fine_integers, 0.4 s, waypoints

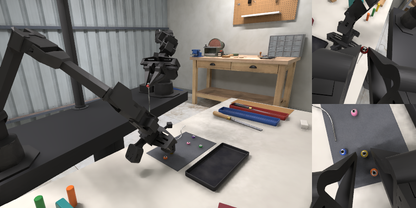R 457 -97 23, 17 57 -80, 96 -27 1, 26. L 370 -79 244, 3 -74 -67, -100 -2 -2, 13. Camera 777 -601 389, -56 77 -31, 81 58 -4
45727,-9692,2343,-21324,-16152,-7084,2621,36951,-7852,24428,17401,-17223,7954,1268

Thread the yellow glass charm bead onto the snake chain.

45715,-9593,1345,-21369,-16128,-7102,2621,36930,-7880,24504,17365,-17247,7940,268
